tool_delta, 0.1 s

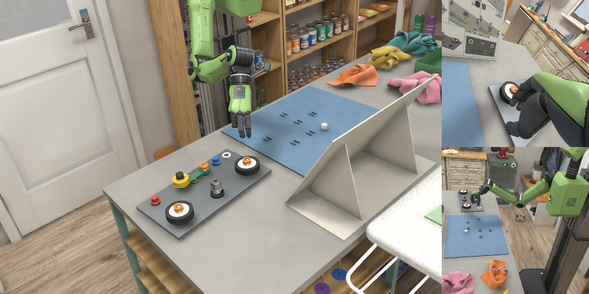R 1 661 1108, 0 100 0, -16 0 -99, 29, tips 15 25 124, 24 68 125, 6 69 125, -10 40 66. Base. Camera 760, -6 54 84, 99 12 0

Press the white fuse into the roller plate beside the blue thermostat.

R540477500501501482501t500500500m500501500r500500500 B500500500
